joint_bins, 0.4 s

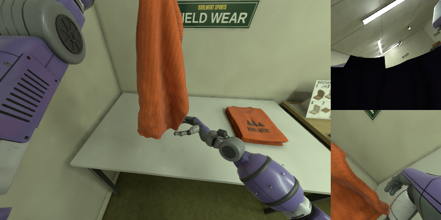R joints 23 39 -35 113 -118 21 -120, 437 -15 1059, 5 97 -24, 100 -5 0, 72, tips 15 4 125, 21 90 126, 4 91 125, -12 92 122. L joints 114 9 -4 30 97 -111 -47, 471 70 1522, -12 -66 -74, 14 73 -67, 1, tips 17 -36 125, 21 -54 127, 5 -52 126, -13 -48 122. Torso joints 534. Base. Head 6 40. Camera 94 9 1440, 76 8 -64, 10 -100 0

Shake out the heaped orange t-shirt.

127 119 129 128 117 133 133 192 128 128 128 128 128 128 128 128 128 128 128 128 128 128 128 128 128 128 128 0 128 128 128 128 128 128 128 128 128 128 128 128 128 128 128 128 128 128
